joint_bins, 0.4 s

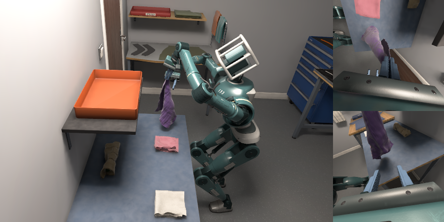R joints 109 81 -105 117 -39 48 -56, 423 -199 194, 24 84 -49, 96 -28 0, 48. L joints 125 19 -78 82 -75 101 -32, 456 30 385, 34 -13 -93, 92 -15 36, 3. Torso joints 254. Base. Camera 528 1342 1028, -5 -83 -56, -100 2 6

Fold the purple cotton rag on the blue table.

128 128 128 128 128 128 128 112 124 128 133 127 126 131 74 14 128 128 128 128
